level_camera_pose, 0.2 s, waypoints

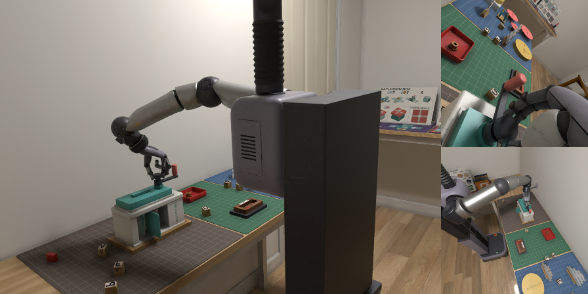R -230 360 1144, 0 100 0, 89 0 46, 21, tips 7 22 104, 21 56 105, 6 56 105, -9 37 47. Base. Camera 552, -1 23 97, 100 5 0
R443590536500600500589500546021t500500500i500500500m500500500r500500500 B500500500

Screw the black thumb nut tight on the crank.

R443590536500600500597500524007t513521493i498492498m499491496
